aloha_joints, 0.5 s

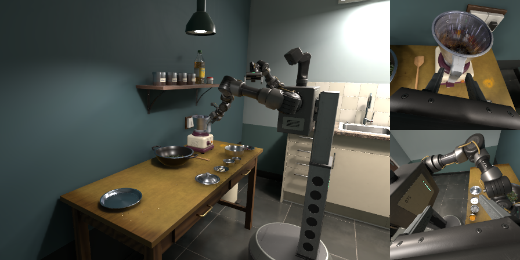R joints 100 46 -51 110 -64 53 -92, 399 -126 581, -27 83 -49, 95 30 -2, 110. L joints 104 -1 -118 81 -46 -23 -24, 697 -30 257, 68 -19 -71, -27 -96 0, 50. Torso joints 776. Camera -173 1601 612, 51 -83 -22, -85 -53 2
[1.821, -0.011, -2.062, 1.417, -0.808, -0.407, -0.420, 0.46, 1.747, 0.798, -0.883, 1.918, -1.121, 0.920, -1.605, 1.00, 0.776]

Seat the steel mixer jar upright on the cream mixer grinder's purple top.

[1.959, 0.059, -2.001, 1.747, -0.975, -0.462, -0.177, 0.46, 1.747, 0.798, -0.882, 1.920, -1.120, 0.920, -1.603, 1.00, 0.776]
